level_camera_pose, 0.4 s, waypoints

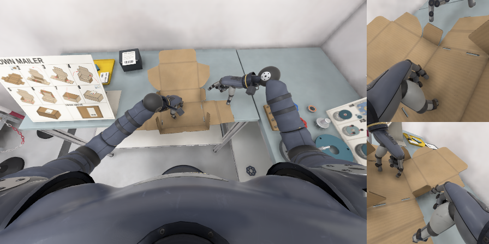R 179 521 404, -27 96 -7, -76 -16 63, 72, tips 15 -12 123, 15 105 123, 6 43 74, -10 40 66, -21 39 60. L -28 582 345, 12 99 -6, -45 0 -89, 34, tips 15 -13 124, 15 -80 125, 6 -44 74, -10 -40 66, -21 -39 59. Base. Head -2 64. Camera 1449, 0 90 44, 100 0 0
R545630351473596493424484563072t500500500i500500500m500500500r500500500l500500500 L493645336512599494455500411034t500500500i500500500m500500500r500500500l500500500 B500500500 E500500

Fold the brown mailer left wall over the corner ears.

R543630353456588482436484575071l500500501 L493650336512599494455500411019t504488500i500499500l500500499
